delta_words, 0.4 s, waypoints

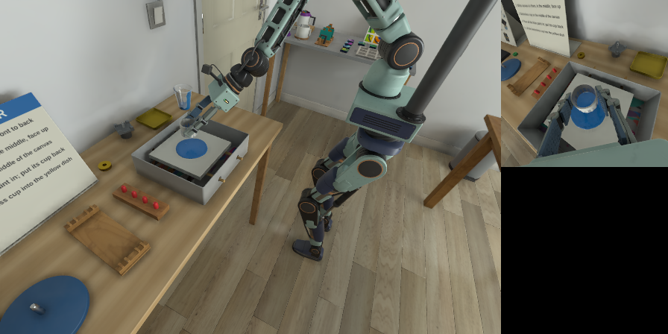R -151 488 668, -69 70 -18, -26 0 97, 53. Base. Camera 641, 7 70 71, 100 -9 0

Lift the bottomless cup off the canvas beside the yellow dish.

R left 102 down 11 away 129 cw 8 close 2 B500500500
